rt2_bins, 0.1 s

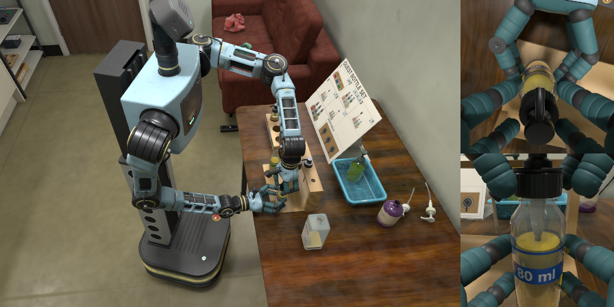R 452 -29 53, 90 44 -4, 44 -90 0, 34, tips 19 -24 130, 19 26 131, -19 26 131, -19 -25 131. L 457 -29 125, 0 0 -100, -56 83 0, 30, tips 18 23 131, 19 -23 131, -19 -23 131, -19 23 131. Base. Camera 426 -781 1132, -15 64 -75, 97 23 0

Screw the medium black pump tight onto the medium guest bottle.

0 128 128 128 128 128 128 211 128 128 128 128 128 128 128 128 128 128 128 128 128 128 133 128 128 128 190 127 127 128 128 128 128 128 129 128 128 128 128 128 128 128
